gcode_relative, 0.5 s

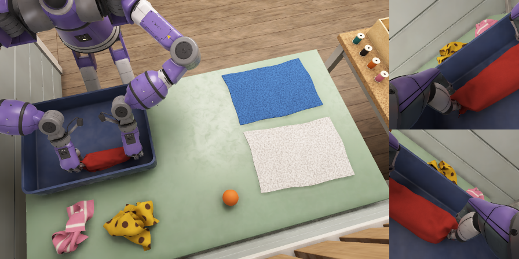R 520 -115 30, 0 0 -100, 100 0 0, 0, tips 16 37 126, 21 50 126, 7 48 126, -13 47 121. L 523 94 30, 0 0 -100, -100 1 0, 0, tips 16 -36 125, 22 -51 126, 5 -51 126, -12 -47 121. Base. Camera 874 249 1040, -36 10 -93, 25 97 1

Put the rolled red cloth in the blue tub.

T1 G91 G1 X7.1 Y0.3 Z-7.2
T2 G91 G1 X7.1 Y-0.5 Z-6.9
